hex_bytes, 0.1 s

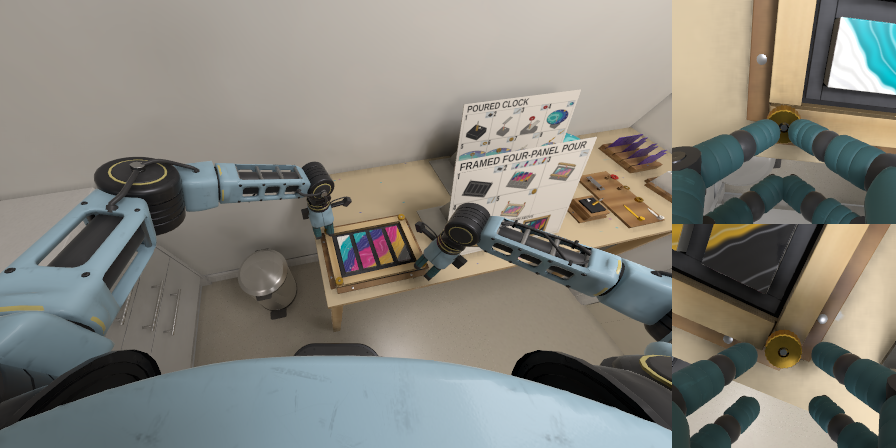R 265 604 242, 0 100 0, 78 0 62, 31, tips 19 -23 131, 19 24 131, -19 23 131, -19 -23 131. L -45 603 362, 0 100 0, 32 0 -95, 4, tips 19 10 130, 19 -10 129, -19 -6 128, -19 4 128. Base. Head 0 57. Camera 648, 0 84 54, 100 0 0

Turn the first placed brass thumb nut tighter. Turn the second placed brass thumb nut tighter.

800800800800800800BB28008008008008008008008008008008008008007EE8007FB8038ADFFF80380180D8007F280E8007F480C800800800800800800800800
